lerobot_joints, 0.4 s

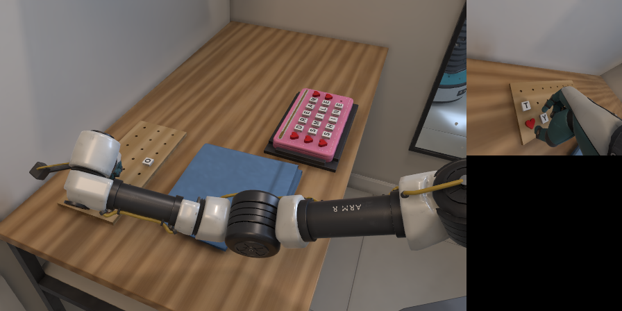R joints 62 25 49 -19 -87 59, 600 -565 69, 0 -1 -100, 18 -98 1, 18, tips 15 24 124, 15 70 126, 6 43 74, -10 40 66, -21 39 60. Torso joints 259. Base. Camera 426 98 710, -14 -75 -65, -98 19 0
{"j1.pos": 61.5, "j2.pos": 24.7, "j3.pos": 48.7, "j4.pos": -18.6, "j5.pos": -87.1, "j6.pos": 59.1, "grip.pos": 19, "thumb_x.pos": 14.6, "thumb_y.pos": 24.1, "thumb_z.pos": 124.0, "index_x.pos": 14.9, "index_y.pos": 70.4, "index_z.pos": 125.8, "middle_x.pos": 6.1, "middle_y.pos": 43.3, "middle_z.pos": 74.1, "ring_x.pos": -9.7, "ring_y.pos": 40.2, "ring_z.pos": 65.6, "little_x.pos": -21.4, "little_y.pos": 38.8, "little_z.pos": 59.6, "t1.pos": 259.0, "forward.pos": 0.0, "left.pos": 0.0, "turn_left.pos": 0.0}

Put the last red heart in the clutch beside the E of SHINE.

{"j1.pos": 58.8, "j2.pos": 24.1, "j3.pos": 46.3, "j4.pos": -18.5, "j5.pos": -82.8, "j6.pos": 61.9, "grip.pos": 19, "thumb_x.pos": 14.7, "thumb_y.pos": 24.0, "thumb_z.pos": 124.0, "index_x.pos": 14.7, "index_y.pos": 70.2, "index_z.pos": 125.8, "middle_x.pos": 5.7, "middle_y.pos": 43.5, "middle_z.pos": 73.7, "ring_x.pos": -9.7, "ring_y.pos": 40.2, "ring_z.pos": 65.3, "little_x.pos": -20.7, "little_y.pos": 39.1, "little_z.pos": 58.8, "t1.pos": 259.0, "forward.pos": 0.0, "left.pos": 0.0, "turn_left.pos": 0.0}
